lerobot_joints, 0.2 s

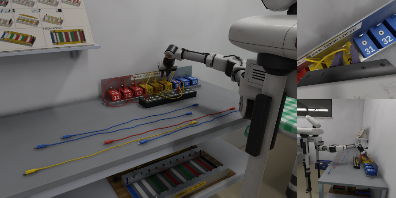R joints 44 97 -86 72 64 -70 53, 987 -135 108, 60 -23 -77, -35 -94 1, 24. Torso joints 574. Base. Camera -209 723 511, 79 -49 -36, -52 -85 0
{"j1.pos": 43.9, "j2.pos": 97.0, "j3.pos": -86.2, "j4.pos": 71.6, "j5.pos": 64.5, "j6.pos": -70.2, "j7.pos": 52.6, "grip.pos": 22, "t1.pos": 573.5, "forward.pos": 0.0, "left.pos": 0.0, "turn_left.pos": 0.0}

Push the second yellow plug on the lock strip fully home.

{"j1.pos": 44.2, "j2.pos": 96.9, "j3.pos": -86.2, "j4.pos": 72.0, "j5.pos": 64.1, "j6.pos": -69.8, "j7.pos": 53.0, "grip.pos": 0, "t1.pos": 573.5, "forward.pos": 0.0, "left.pos": 0.0, "turn_left.pos": 0.0}
